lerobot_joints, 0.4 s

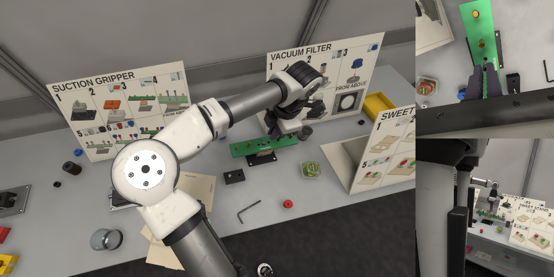R joints -7 109 91 105 71 85 -164, 573 -352 136, -1 0 -100, -92 38 1, 8. Torso joints 604. Base. Camera 445 -16 655, 41 -27 -87, -60 -80 -4
{"j1.pos": -7.2, "j2.pos": 109.0, "j3.pos": 90.6, "j4.pos": 104.8, "j5.pos": 71.3, "j6.pos": 84.9, "j7.pos": -164.1, "grip.pos": 7, "t1.pos": 604.3, "forward.pos": 0.0, "left.pos": 0.0, "turn_left.pos": 0.0}

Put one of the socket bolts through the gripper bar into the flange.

{"j1.pos": -7.2, "j2.pos": 108.7, "j3.pos": 91.5, "j4.pos": 105.9, "j5.pos": 72.3, "j6.pos": 83.9, "j7.pos": -164.9, "grip.pos": 0, "t1.pos": 604.3, "forward.pos": -0.1, "left.pos": 0.1, "turn_left.pos": 0.0}
